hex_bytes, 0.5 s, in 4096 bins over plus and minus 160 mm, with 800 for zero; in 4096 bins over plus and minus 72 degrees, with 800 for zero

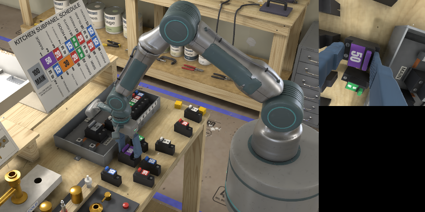R -140 1152 1200, 0 100 1, -87 -1 50, 57. Base. Camera 2065, 0 62 79, 100 0 0

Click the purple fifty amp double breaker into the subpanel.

8057FE8058037FE80088B800800800
